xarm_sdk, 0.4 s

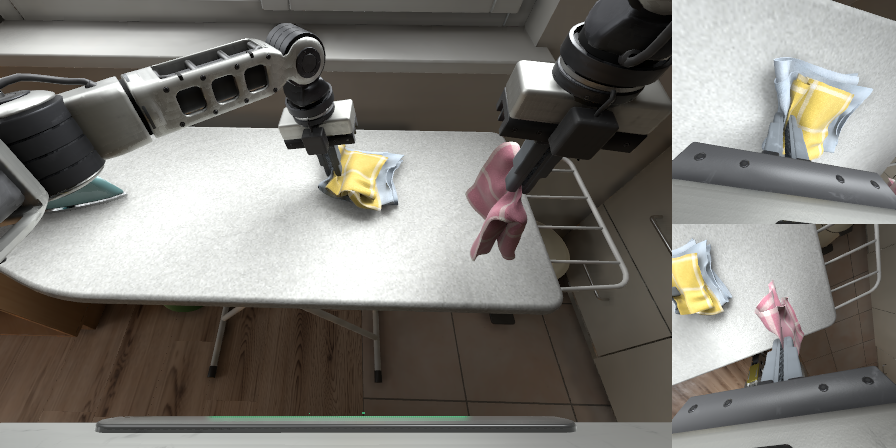R 347 -208 1057, 0 0 -100, -20 -98 0, 3. L 504 5 905, -3 -23 -97, -12 -97 23, 5. Base. Head 0 57. Camera 110 0 1334, 54 0 -84, 0 -100 0
right.set_servo_cartesian([346.7, -208.3, 1057.3, 179.8, 0.2, -11.6])
right.set_gripper_position(21)
left.set_servo_cartesian([504.4, 4.5, 904.9, 166.8, -0.2, -7.1])
left.set_gripper_position(41)
base.move(0.0, 0.0, 0.0)
head.move(0.0, 57.3)

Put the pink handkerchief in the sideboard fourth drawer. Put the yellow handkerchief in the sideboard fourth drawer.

right.set_servo_cartesian([346.6, -208.3, 1057.5, 179.8, 0.2, -11.6])
right.set_gripper_position(31)
left.set_servo_cartesian([503.1, -6.4, 941.2, 171.4, -0.2, -7.1])
left.set_gripper_position(0)
base.move(-0.1, 0.0, 0.0)
head.move(0.0, 57.2)
